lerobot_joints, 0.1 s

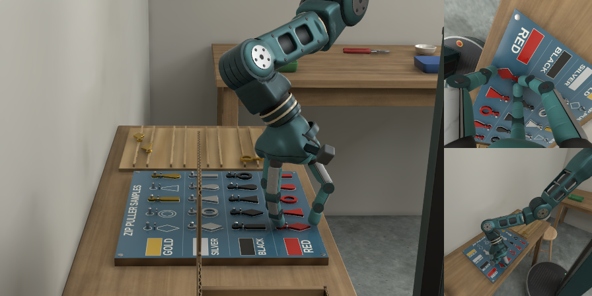R joints -49 31 50 31 -102 48, 323 365 836, 4 9 -99, 100 -1 4, 29, tips 0 -50 153, 8 5 154, -8 5 154. Torso joints 787. Base. Camera 461 1393 1302, -4 -94 -33, -100 4 2
{"j1.pos": -48.6, "j2.pos": 31.0, "j3.pos": 49.5, "j4.pos": 31.2, "j5.pos": -102.2, "j6.pos": 47.9, "grip.pos": 20, "thumb_x.pos": 0.0, "thumb_y.pos": -49.8, "thumb_z.pos": 152.7, "index_x.pos": 8.0, "index_y.pos": 4.6, "index_z.pos": 153.9, "middle_x.pos": -7.9, "middle_y.pos": 4.6, "middle_z.pos": 153.7, "t1.pos": 786.7, "forward.pos": 0.0, "left.pos": 0.0, "turn_left.pos": 0.0}

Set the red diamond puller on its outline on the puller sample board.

{"j1.pos": -48.6, "j2.pos": 30.8, "j3.pos": 50.2, "j4.pos": 31.2, "j5.pos": -102.7, "j6.pos": 48.2, "grip.pos": 20, "thumb_x.pos": 0.0, "thumb_y.pos": -50.2, "thumb_z.pos": 152.7, "index_x.pos": 7.7, "index_y.pos": 4.9, "index_z.pos": 153.9, "middle_x.pos": -7.8, "middle_y.pos": 3.9, "middle_z.pos": 153.6, "t1.pos": 786.7, "forward.pos": -0.1, "left.pos": 0.0, "turn_left.pos": 0.0}
